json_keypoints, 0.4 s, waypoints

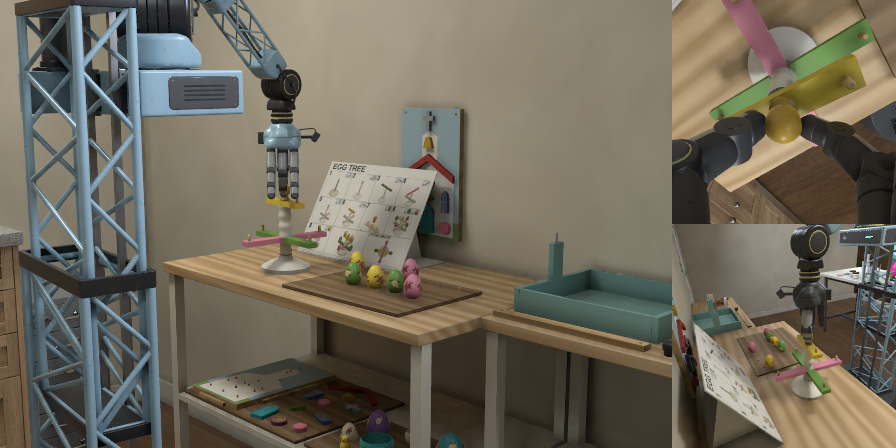R 639 477 227, 1 0 -100, -55 -84 -1, 24, tips 0 -26 175, 30 104 173, 0 22 177, -30 105 172. Camera -668 -1557 527, 58 80 -16, 81 -59 -1
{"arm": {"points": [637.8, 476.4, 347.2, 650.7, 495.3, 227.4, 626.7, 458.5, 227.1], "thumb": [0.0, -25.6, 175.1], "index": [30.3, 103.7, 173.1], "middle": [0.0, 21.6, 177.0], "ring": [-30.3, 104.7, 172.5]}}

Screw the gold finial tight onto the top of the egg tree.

{"arm": {"points": [640.1, 473.9, 345.5, 654.2, 494.2, 225.7, 627.6, 454.5, 225.4], "thumb": [0.0, -28.2, 174.8], "index": [30.3, 103.2, 173.5], "middle": [0.0, 24.8, 177.0], "ring": [-30.3, 104.6, 172.5]}}
